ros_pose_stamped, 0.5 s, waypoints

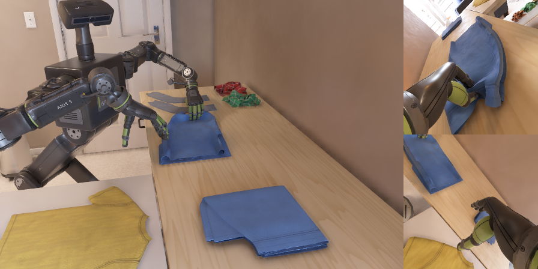R 400 -290 985, 1 0 -100, 65 76 0, 96, tips 15 -12 123, 21 106 124, 4 106 125, -13 107 122, -28 104 102. L 313 351 799, 4 -9 -100, -50 86 -10, 5, tips 16 -27 124, 21 -47 124, 5 -48 126, -13 -47 122, -28 -48 109. Base. Camera 877 -1128 1423, -30 86 -41, 95 32 -2
right_pose: {position: {x: 0.4005, y: -0.2900, z: 0.9850}, orientation: {x: 0.343, y: 0.939, z: -0.001, w: 0.004}}
right_gripper: {position: 0.0960}
right_thumb: {thumb_x: 0.0151, thumb_y: -0.0119, thumb_z: 0.1227}
right_index: {index_x: 0.0209, index_y: 0.1056, index_z: 0.1242}
right_middle: {middle_x: 0.0038, middle_y: 0.1063, middle_z: 0.1254}
right_ring: {ring_x: -0.0127, ring_y: 0.1070, ring_z: 0.1215}
right_little: {little_x: -0.0283, little_y: 0.1042, little_z: 0.1023}
left_pose: {position: {x: 0.3126, y: 0.3510, z: 0.7990}, orientation: {x: -0.261, y: 0.964, z: -0.047, w: 0.009}}
left_gripper: {position: 0.0054}
left_thumb: {thumb_x: 0.0159, thumb_y: -0.0271, thumb_z: 0.1239}
left_index: {index_x: 0.0212, index_y: -0.0468, index_z: 0.1245}
left_middle: {middle_x: 0.0050, middle_y: -0.0482, middle_z: 0.1255}
left_ring: {ring_x: -0.0128, ring_y: -0.0474, ring_z: 0.1221}
left_little: {little_x: -0.0280, little_y: -0.0484, little_z: 0.1093}
base: {forward: 0.0000, left: 0.0000, turn_left: 0.000}

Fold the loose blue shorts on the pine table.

right_pose: {position: {x: 0.4008, y: -0.2895, z: 0.9850}, orientation: {x: 0.343, y: 0.939, z: -0.001, w: 0.004}}
right_thumb: {thumb_x: 0.0151, thumb_y: -0.0120, thumb_z: 0.1227}
right_index: {index_x: 0.0208, index_y: 0.1056, index_z: 0.1243}
right_middle: {middle_x: 0.0038, middle_y: 0.1060, middle_z: 0.1247}
right_ring: {ring_x: -0.0127, ring_y: 0.1074, ring_z: 0.1220}
right_little: {little_x: -0.0277, little_y: 0.1045, little_z: 0.1019}
left_pose: {position: {x: 0.3198, y: 0.3371, z: 0.8296}, orientation: {x: -0.266, y: 0.963, z: -0.040, w: 0.001}}
left_gripper: {position: 0.0000}
left_thumb: {thumb_x: 0.0195, thumb_y: -0.0632, thumb_z: 0.1088}
left_index: {index_x: 0.0180, index_y: -0.0281, index_z: 0.1141}
left_middle: {middle_x: 0.0050, middle_y: -0.0363, middle_z: 0.1190}
left_ring: {ring_x: -0.0128, ring_y: -0.0471, ring_z: 0.1220}
left_little: {little_x: -0.0279, little_y: -0.0484, little_z: 0.1093}
base: {forward: -0.0001, left: 0.0000, turn_left: 0.000}
